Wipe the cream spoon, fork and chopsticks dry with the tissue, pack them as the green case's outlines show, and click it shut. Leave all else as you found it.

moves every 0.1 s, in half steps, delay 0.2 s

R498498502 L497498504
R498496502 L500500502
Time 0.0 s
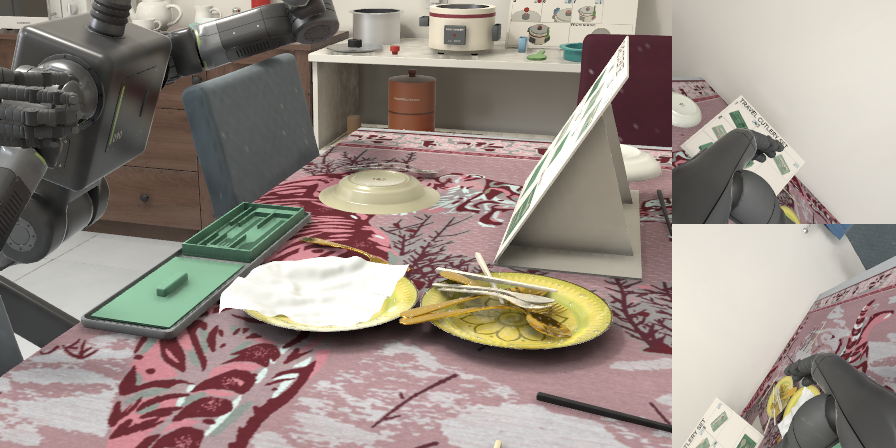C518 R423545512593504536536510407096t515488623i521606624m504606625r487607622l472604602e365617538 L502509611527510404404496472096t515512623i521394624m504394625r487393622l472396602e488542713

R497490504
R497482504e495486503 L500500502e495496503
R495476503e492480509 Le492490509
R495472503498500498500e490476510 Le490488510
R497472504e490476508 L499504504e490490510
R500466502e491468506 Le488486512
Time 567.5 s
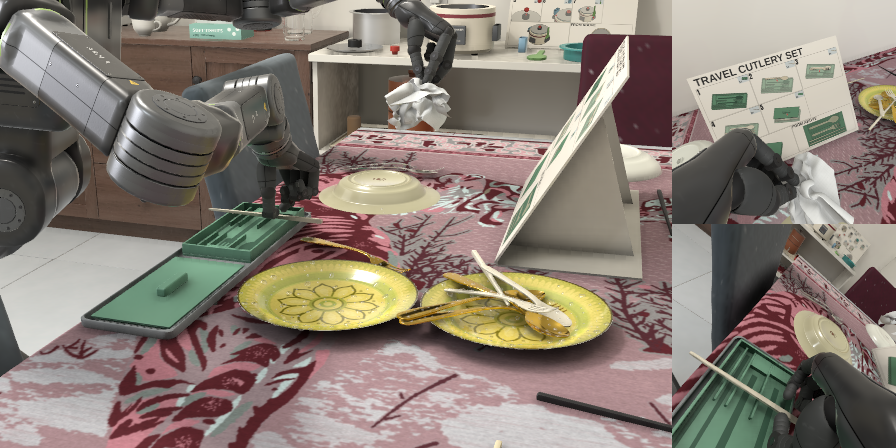C518 R481603575499600500538500592007t518531606i518563608m506543574r490540566l479539559e458552475 L538560616487590459405500532000t515459625i524450626m503454625r490457556l478458551e462535693

R518472491
R526470488500496500500
R531470487500494498500
R533470488500494498500
R531470487500496498500
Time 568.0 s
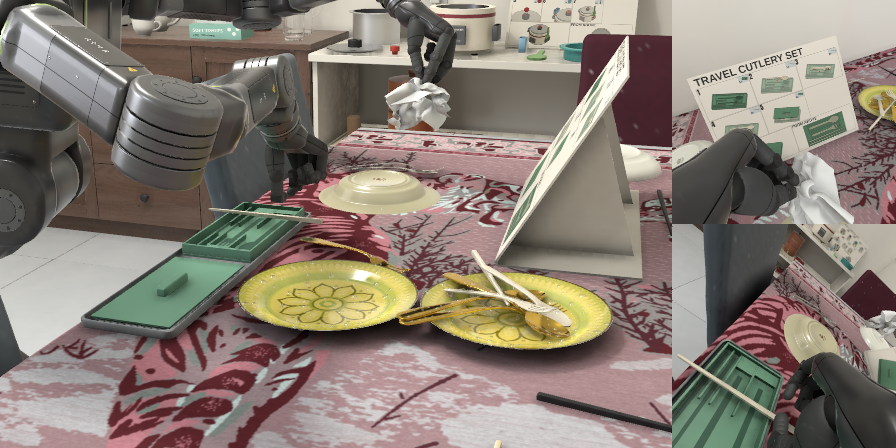C518 R485596573500600500536500593007t518531606i518563608m506543574r490540566l479539559e460547474 L538560616487590459405500532000t515459625i524450626m503454625r490457556l478458551e462535693

R518480491
hold
hold
hold
hold
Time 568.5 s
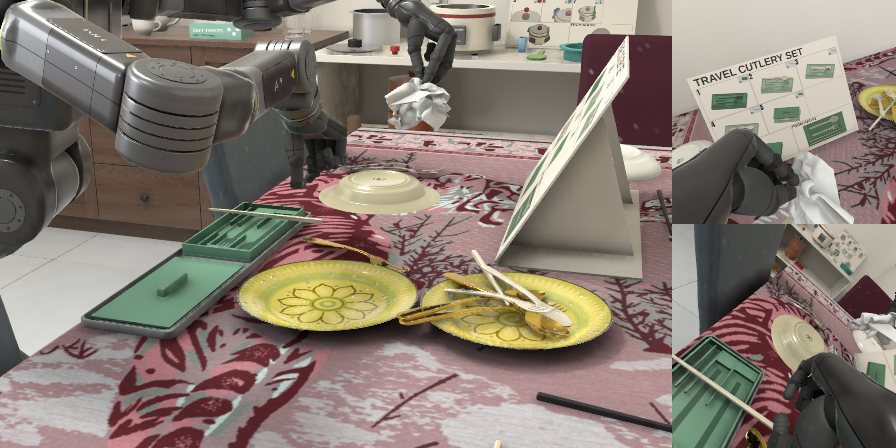C518 R491592571501600500534500594007t518531606i518563608m506543574r490540566l479539559e460544473 L538560616487590459405500532000t515459625i524450626m503454625r490457556l478458551e462535693

hold
R498500500
hold
R498500500
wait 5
Rt500499503i499503505m500500503
Rt500489512i498514514m499502516
Rt501477518i500529517m498519539
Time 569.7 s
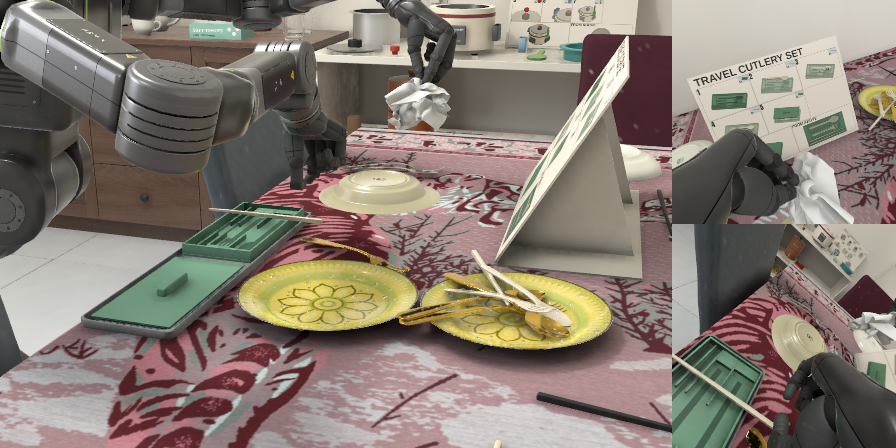C518 R491592571501600500534500594008t518531607i518563609m506543575r490540566l479539559e460544473 L538560616487590459405500532000t515459625i524450626m503454625r490457556l478458551e462535693

Rt500464513i505534511m499552546
Rt500471506i505526503m500555534
Rt498480500i506514499m502544512
Rt497491499i503506499m502521501
Rt497496499
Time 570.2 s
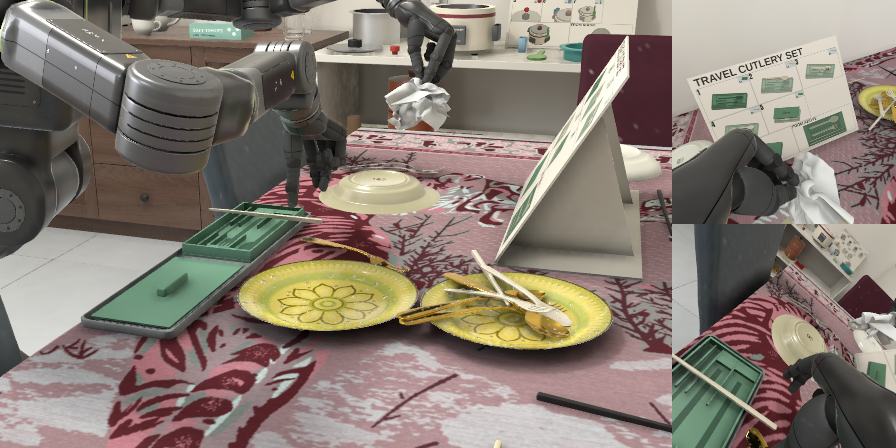C518 R491592571501600500534500594094t518492624i522604625m505598626r490540566l479539559e460544473 L538560616487590459405500532000t515459625i524450626m503454625r490457556l478458551e462535693

hold
hold
R498516500498498500500t500502501i500497501m500497500
R500532500t500508501i500491500m500492499
R500526500t500512501i500488500m500488499
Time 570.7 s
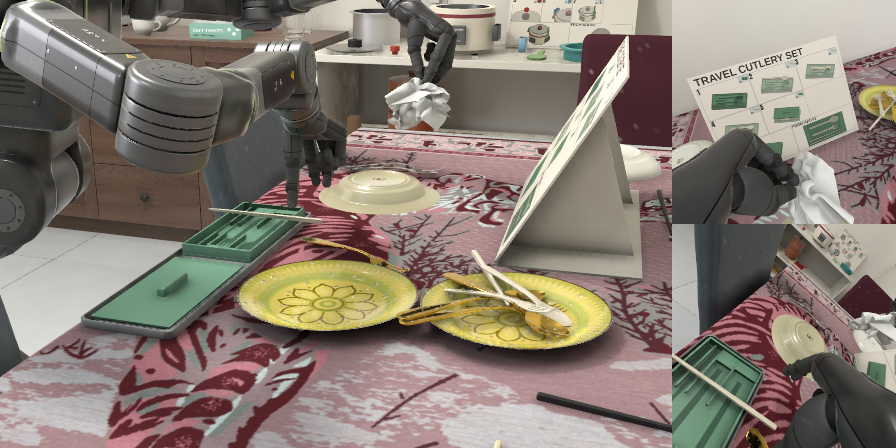C518 R491593571501600499533500594096t515489623i523604625m507606626r490540566l479539559e460545473 L538560616487590459405500532000t515459625i524450626m503454625r490457556l478458551e462535693

Rt500513501i501490500m500489500
Ri501490499m500487500
R496498499t500504499i500488500m500487500
Rt500502498i500489500m500488500
Rt500507499i500487500m500488500
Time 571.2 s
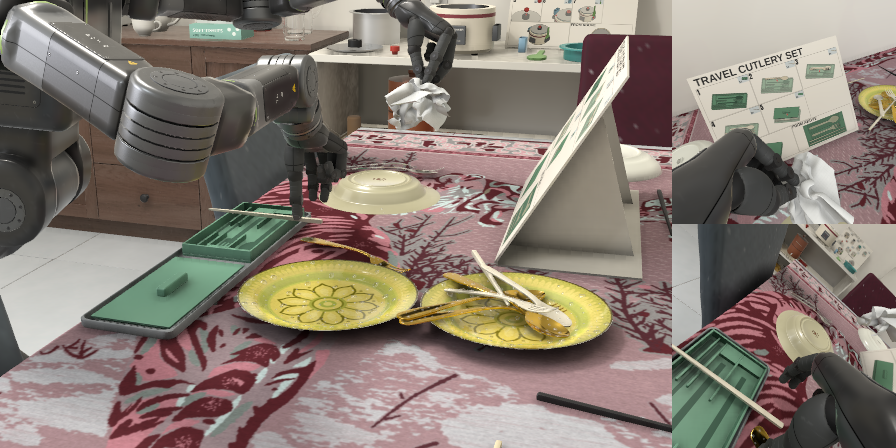C518 R491597571501600499533501594067t515504625i524585625m507587625r490540566l479539559e460546474 L538560616487590459405500532000t515459625i524450626m503454625r490457556l478458551e462535693

Rt500510500i500488500m500488500
Rt500511500i500488500m500488500
Rt500511500i500489500m500488500
Rt500511500i500495500m500495500
Rt500511500i500496500m500495500
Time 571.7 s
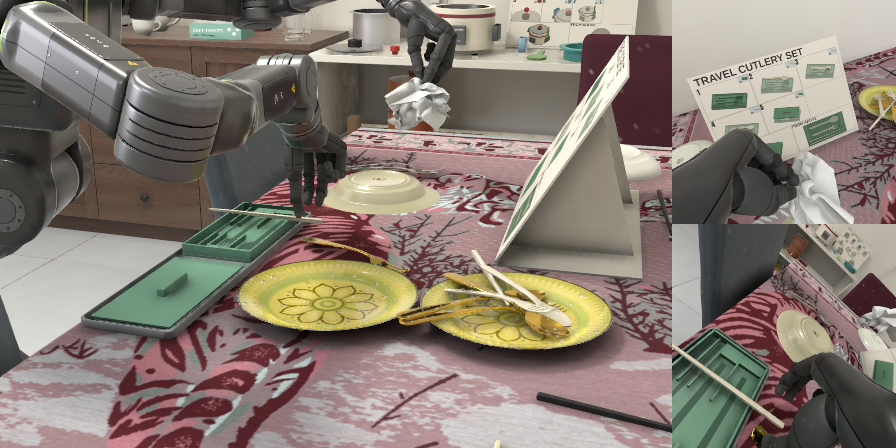C518 R491597571501600499533501594037t515516625i524567625m507568625r490540566l479539559e460546474 L538560616487590459405500532000t515459625i524450626m503454625r490457556l478458551e462535693

Rt500511500
Rt500502499i500496499m500496499r500500499
Rt500501500i500499500m500499500r500500501
Rt500501500r500500501
Rt500507499i499499500m500498500r500500499l500500499
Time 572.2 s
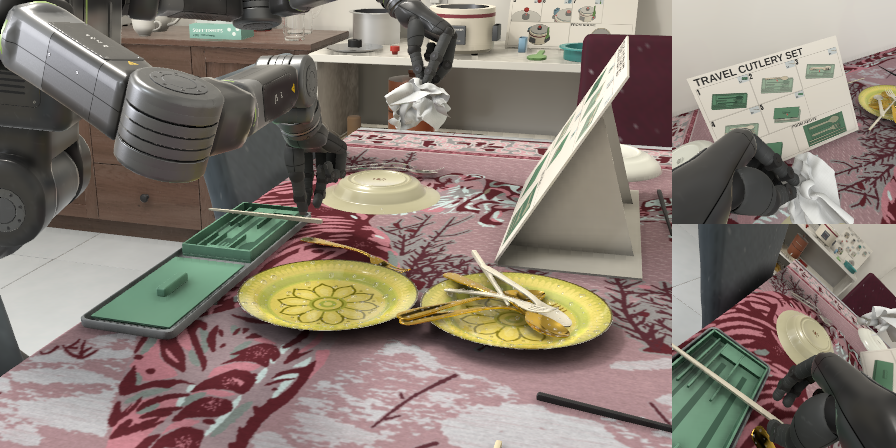C518 R491597571501600499533501594021t515527624i524562625m507563625r490540566l479539559e460546474 L538560616487590459405500532000t515459625i524450626m503454625r490457556l478458551e462535693

Rt501509498i499497499m499497499r500500497l501500497
Rt500502500i500500499m499500500r500500499l500500501
Ri501502501m500502501r500500501
Ri501503501l500500502
hold
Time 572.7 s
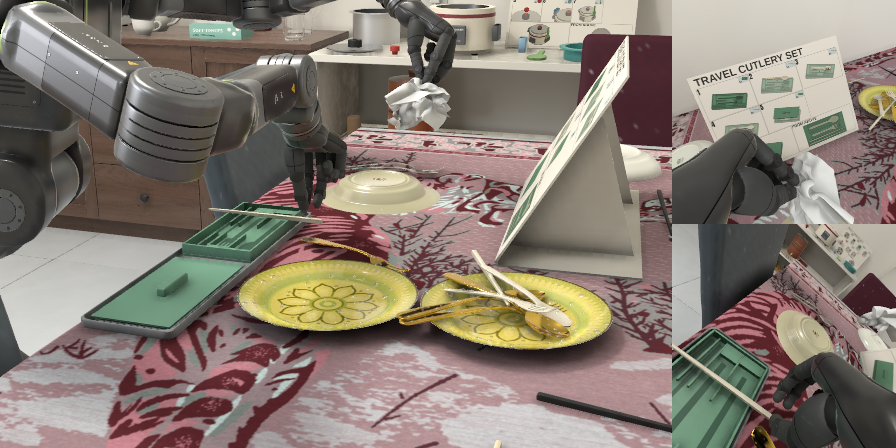C518 R491597571501600499533501594015t515532624i524562625m506562625r490540565l478539559e460546474 L538560616487590459405500532000t515459625i524450626m503454625r490457556l478458551e462535693

Rt500499500
hold
R498502500
R498512498500504498500
R497518495500506498500
R497518495e496504497
R498516498500502500500
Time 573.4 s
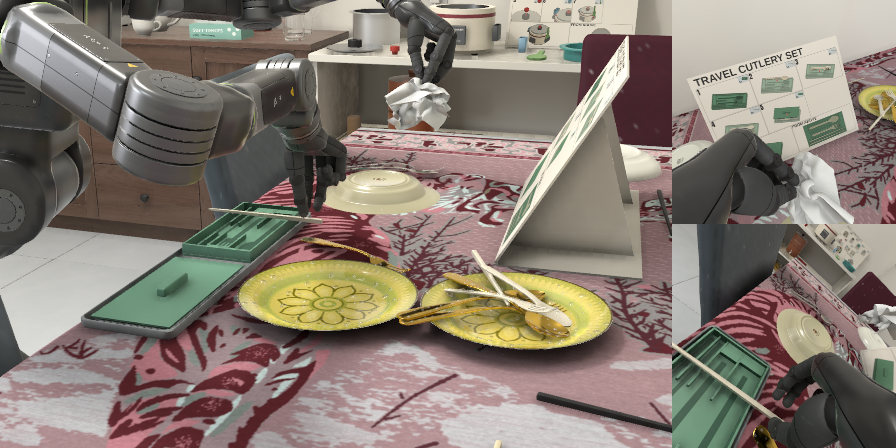C518 R491599570501600499535500594018t515530624i524563625m506563626r490540566l479539560e459548473 L538560616487590459405500532000t515459625i524450626m503454625r490457556l478458551e462535693

R498512498
R498508500
R498504500
hold
hold
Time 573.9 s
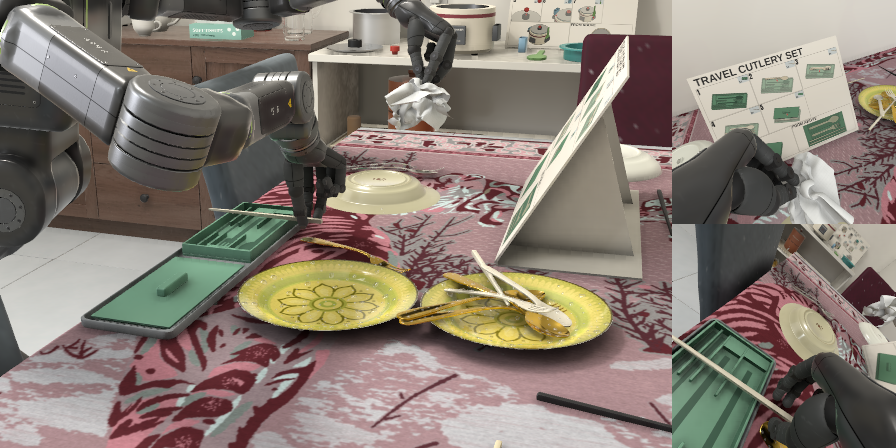C518 R491603570501600499536501593018t515530624i524563625m506563626r490540566l479539560e459549473 L538560616487590459405500532000t515459625i524450626m503454625r490457556l478458551e462535693

hold
hold
hold
R498496500
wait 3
Rt500504500i500495500m500495500
Rm500494500
Rt500504500i500494500m500494499
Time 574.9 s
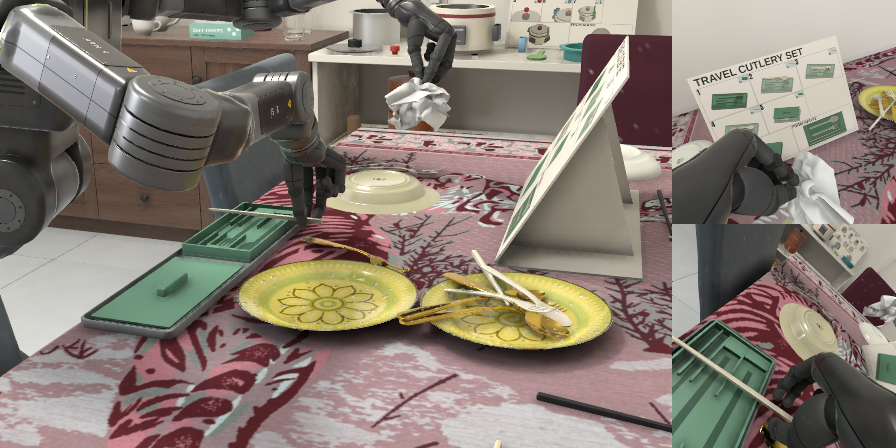C518 R491603570501600499536500593017t515531624i524563626m506563626r490540566l479539560e459549473 L538560616487590459405500532000t515459625i524450626m503454625r490457556l478458551e462535693

Rt500504500i500494500m500494499
Rt500504500i500494500m500494500
Rt500504500i500494500
Rt500501499i499498499m500500499
Rt501508497i498496498m499498497r500500499l500501499
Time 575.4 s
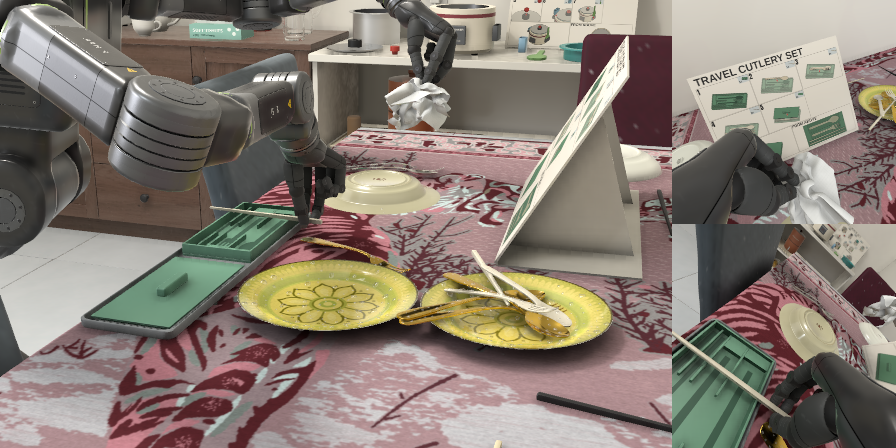C518 R491603570501600499536500593004t515535625i525554626m507554626r490540566l479539560e459549473 L538560616487590459405500532000t515459625i524450626m503454625r490457556l478458551e462535693

Rt501515495i498494497m499494496r500500497l501500497
Rt502517494i498493497m499492496
Rr500500497l501501497
Ri498492497r500500497l501501497
hold
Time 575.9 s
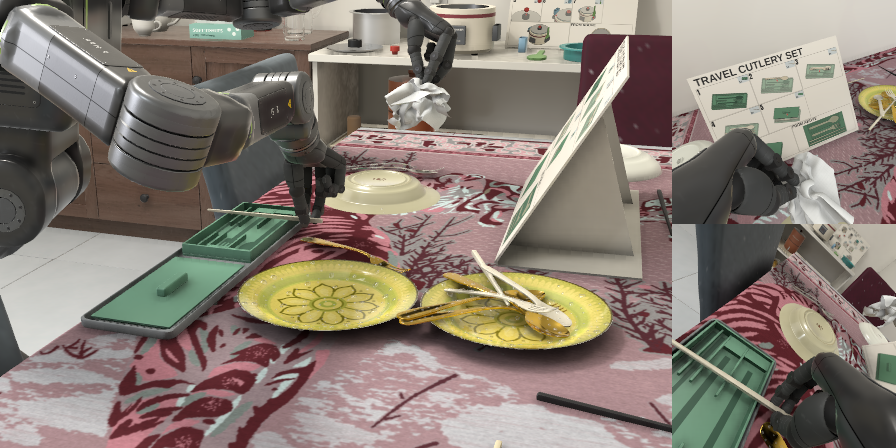C518 R491603570501600499536500593001t515537624i523554625m506554625r490540563l479539557e459549473 L538560616487590459405500532000t515459625i524450626m503454625r490457556l478458551e462535693

Rr500500497l500500498
hold
R500498500r500501497l500500498
R500498502489502504500
R501496504476502510500
R501496506467500512500t501515495r500501498l500501499
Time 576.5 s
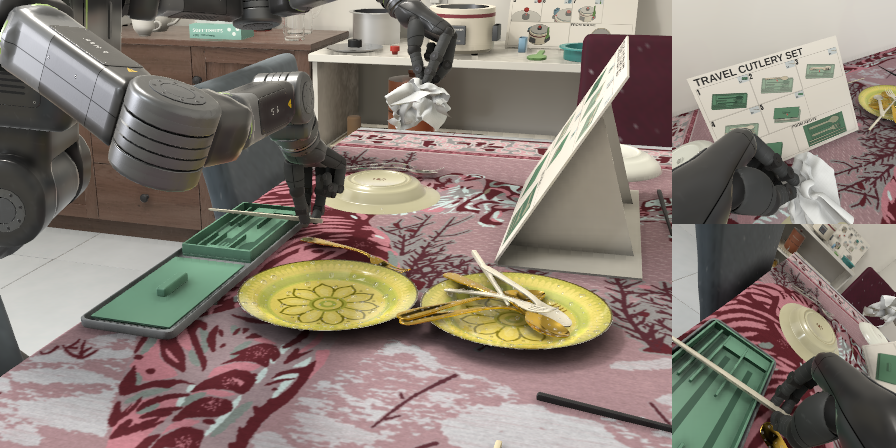C518 R491603570500600496536503593001t515538624i523554625m506554625r490541558l479540553e460548475 L538560616487590459405500532000t515459625i524450626m503454625r490457556l478458551e462535693

R501498506465500514500
R499498504465500512500
R501498504467500512500r499501499l500501499
R501498504467500512500
R499500504465500514500
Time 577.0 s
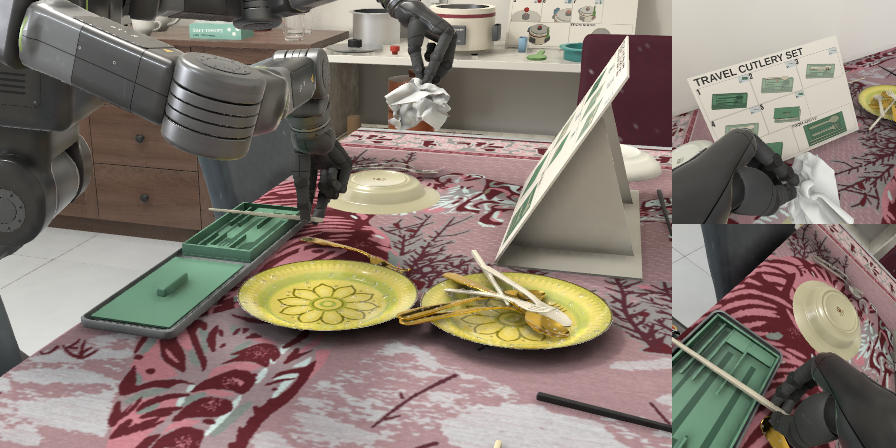C518 R491602571488594467534535587001t515537624i523554625m506554625r490542556l478541552e471543489 L538560616487590459405500532000t515459625i524450626m503454625r490457556l478458551e462535693

R499500504465500512500
R499502504467500512500
R501500504467500512500e524482569
R499502504465500514500
R502502502465500512500
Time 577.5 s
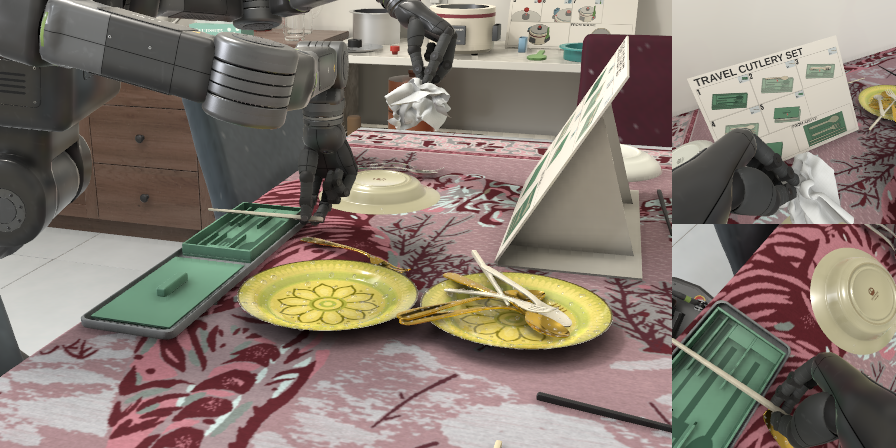C518 R491603571477577440528564572001t515538624i523554625m506554625r490542556l478542551e479539506 L538560616487590459405500532000t515459625i524450626m503454625r490457556l478458551e462535693

R500504502465500512500
R500504502467500512500
R500504502467500512500
R498502500478500508500
hold
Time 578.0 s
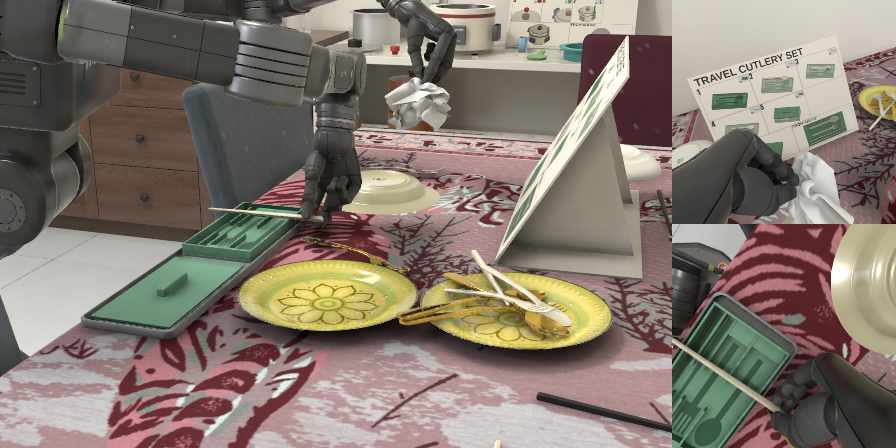C518 R491603571469552420519585548001t515538624i523554625m506554625r490542556l478542551e481539525 L538560616487590459405500532000t515459625i524450626m503454625r490457556l478458551e462535693

R498498498498500500500
hold
hold
hold
hold
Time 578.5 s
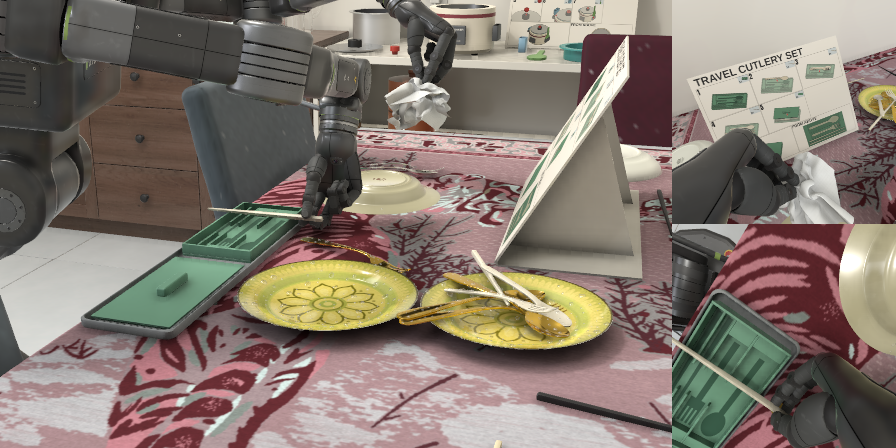C518 R491603571469548418518588544001t515538624i523554625m506554625r490542556l478542551e481539527 L538560616487590459405501532000t515459625i524450626m503454625r490457556l478458551e462535693

Rt500509497i499495498m500496498
Rt500501500i500499500m500499500
Rt500499500i500501500m500501500
Rt500499500i500502500m500502500
Rt500498500i500502500m500502500
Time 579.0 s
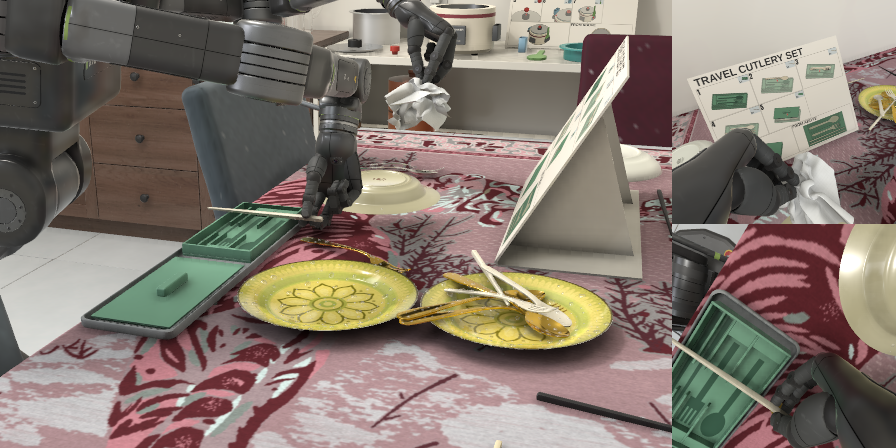C518 R491603571469548418518588544004t515536624i523555626m506555625r490542556l478542551e481539527 L538560616487590459405500532000t515459625i524450626m503454625r490457556l478458551e462535693

Rt500498500i500503500m500503500
Rt500497500i500503500m500503500
Rt500498500i500505500m500504500r500500503l500499503
Rr500499504
Rr500498507l501498506
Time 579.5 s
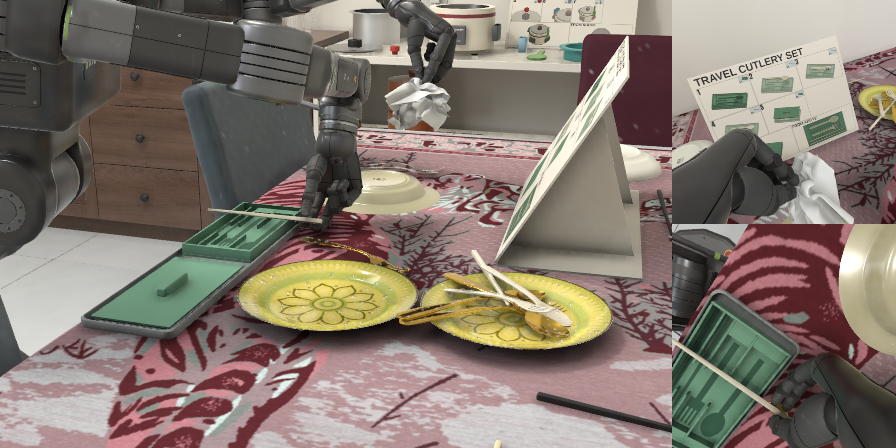C518 R491603571469548418518588544011t514533624i523559626m506559625r490542556l478541551e481539527 L538560616487590459405500532000t515459625i524450626m503454625r490457556l478458551e462535693

hold
Rm500502501r500499505
Rr500500502l500500502
hold
Rm501501500
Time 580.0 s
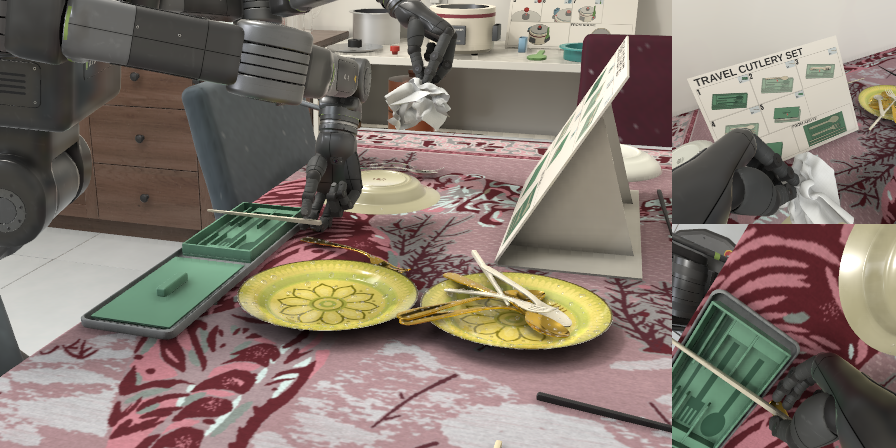C518 R491603571469548418518588545014t515533624i523562626m506561626r490540564l478539558e481539527 L538560616487590459405500532000t515459625i524450626m503454625r490457556l478458551e462535693

Rm501501500
hold
hold
R496500497
hold
Rm500501500
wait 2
R498498498513500496500t500497500i500502500m500504500r500500501
R498498498528500491500m500505500l501500501
R499496496535500486500m499505500
R497494495535500486500r500500501
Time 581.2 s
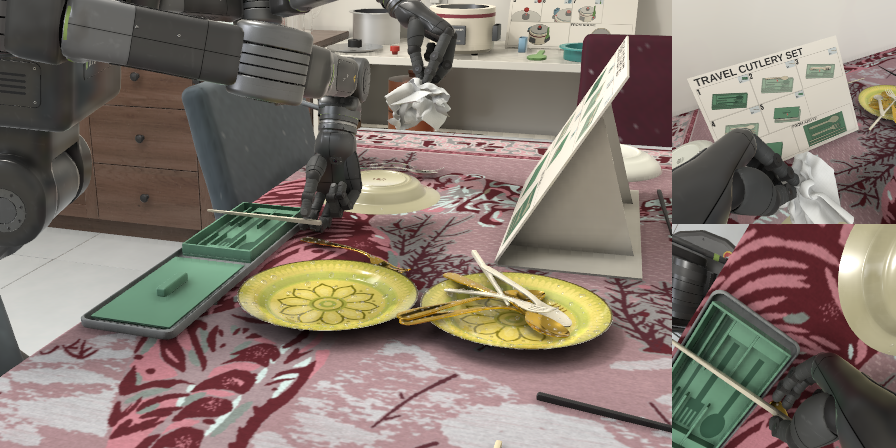C518 R491603571470554421520584550016t514531624i523563626m507562625r490540565l478540558e481539522 L538560617486590459405500532000t515459625i524450626m503454625r490457556l478458551e462535693

R497494495533500488500m500503500
R497494495533500488500m501500500e486500432
R495494493535500486500m500498500
R496494491535500486500
R496496491535500488500m500498500
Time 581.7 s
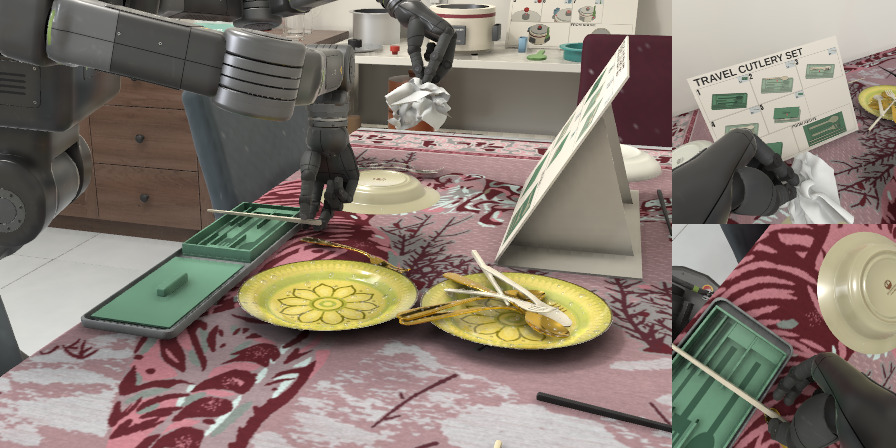C518 R491603571478579442529562573020t514530624i523564626m506566625r490540566l479539559e478539504 L538560616487590459405501532000t515459625i524450626m503454625r490457556l478458551e462535693

R497494493533500488500
R497496493533500486500
R495496493535500486500
R496496491535498488500
R496496491535498488500
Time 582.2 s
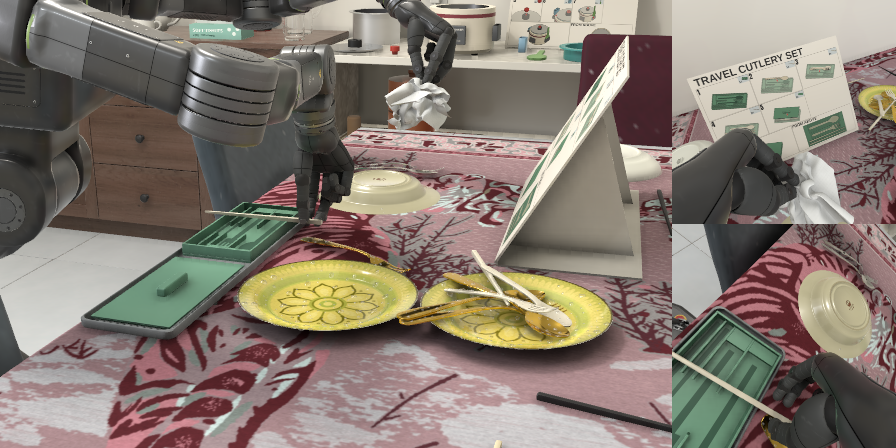C518 R491603571490595469535533588019t514530624i523564626m506564625r490540566l479539559e470544486 L538560616487590459405500532000t515459625i524450626m503454625r490457556l478458551e462535693

R495498493533500488500
R495498493533500488500
R497498495522500492500
hold
hold
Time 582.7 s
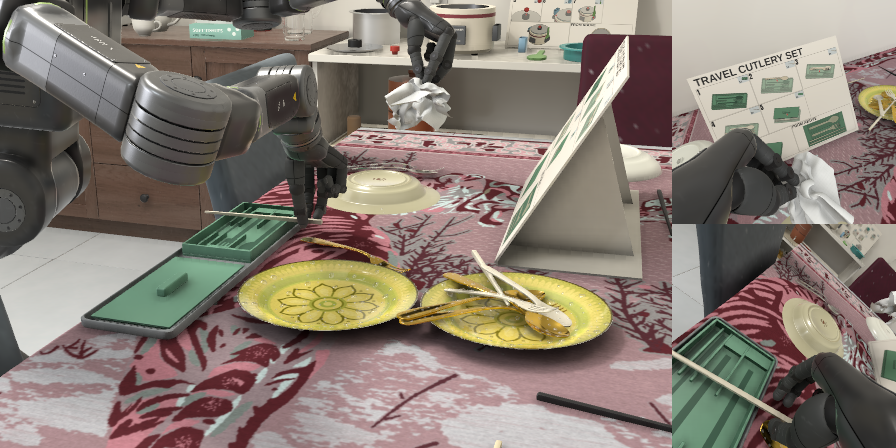C518 R490603570501600498536502593019t514530624i523564626m506564625r490540566l479539559e458549473 L538560616487590459405500532000t515459625i524450626m503454625r490457556l478458551e462535693

hold
hold
hold
hold
hold
hold
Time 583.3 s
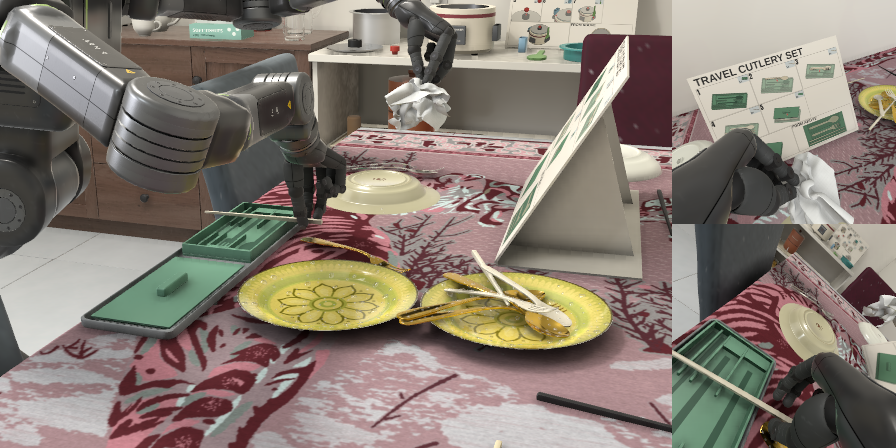C518 R491603570501600499536500593019t514530624i523564626m506564625r490540566l479539559e458549473 L538560616487590459405500532000t515459625i524450626m503454625r490457556l478458551e462535693

hold
hold
hold
R497498495500494500500
R495498493500488500500e501486494
R497498493
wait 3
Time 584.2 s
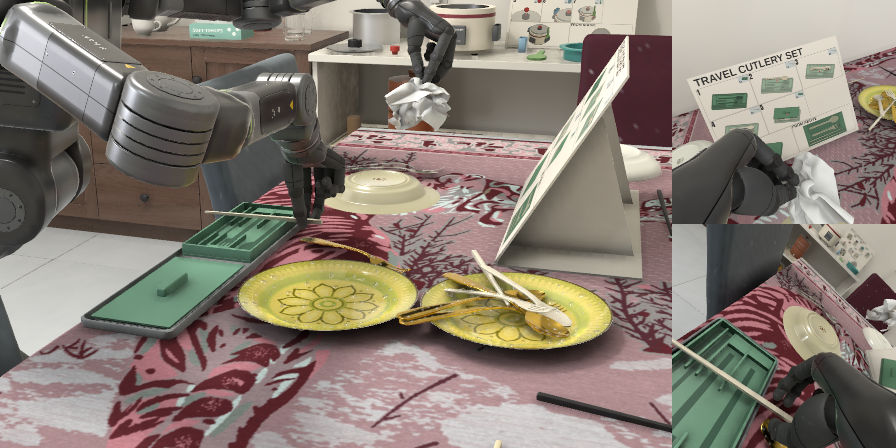C518 R490602569501600500531500595019t514530624i523564626m506564625r490540566l479539559e458547473 L538560616487590459405500532000t515459625i524450626m503454625r490457556l478458551e462535693

hold
Rt501505500i500494499m500496500
hold
Ri500494500m500496500
Rt500504500i500496500m500495500
Rt500504500i500496500
Rt500504500i500495500m500495500
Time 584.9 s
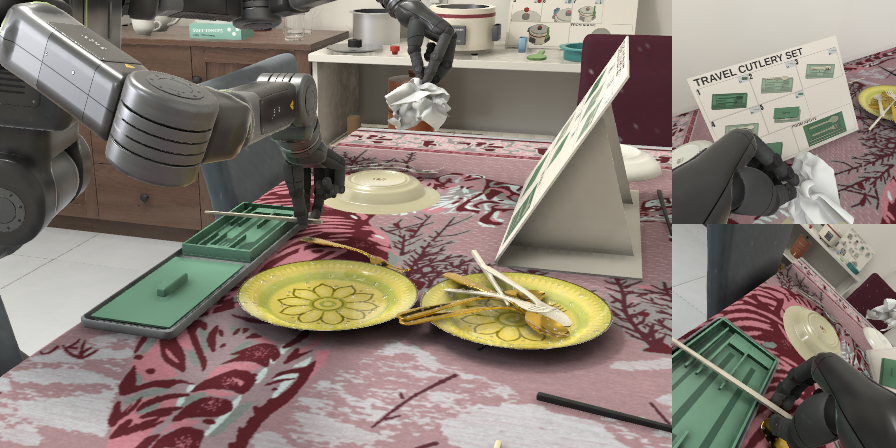C518 R490603569501600499531500595008t515535624i524557625m506559625r490540566l479539559e458547473 L538560616487590459405500532000t515459625i524450626m503454625r490457556l478458551e462535693

Rt500505500i500495500m500495500
Rt500501500i500499500m500499500
Rt501508497i499497498m500498498r500500499
Rt501515494i498495497m499495496r500500497l500500497
Rt502518493i498492497m499493496
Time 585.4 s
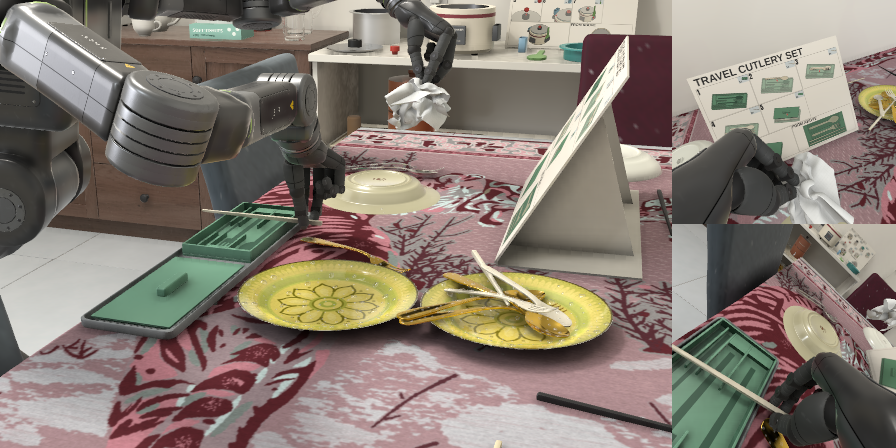C518 R490603569501600500531500595004t515536625i524554626m507556626r490540566l479539559e458547473 L538560616487590459405500532000t515459625i524450626m503454625r490457556l478458551e462535693

Ri498491497r500500497
Rr500500497l501501498
Ri498491496m500492496l501501498
Rr500500497l501501498
Rr500501497l500500498
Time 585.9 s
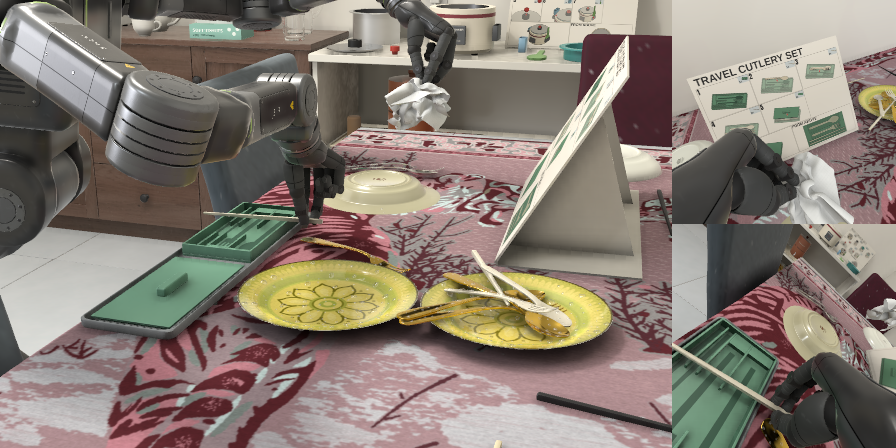C518 R490603569501600500531500595001t515539624i524554626m506555625r490540561l479540555e458547473 L538560616487590459405500532000t515459625i524450626m503454625r490457556l478458551e462535693

hold
R498498500498498500500m499493497r500501497l500500498
R500498502485498503500
R499498504472500509500
R501496506465500512500r500501499l500501499
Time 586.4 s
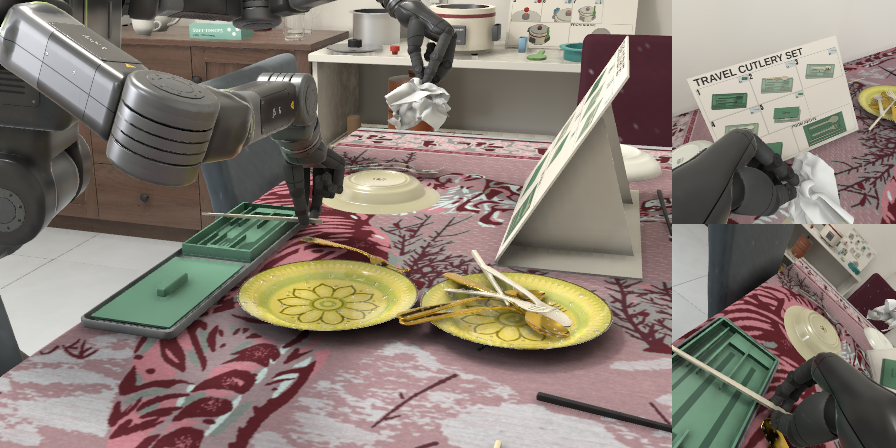C518 R490603569500600495530504595001t515538624i524554625m507555625r490541557l478541552e460547474 L538560616487590459405500532000t515459625i524450626m503454625r490457556l478458551e462535693

R501496506463500512500
R501498506463500512500
R499500506463500512500r500501499
R499498506464500510500
R499498504464500510500
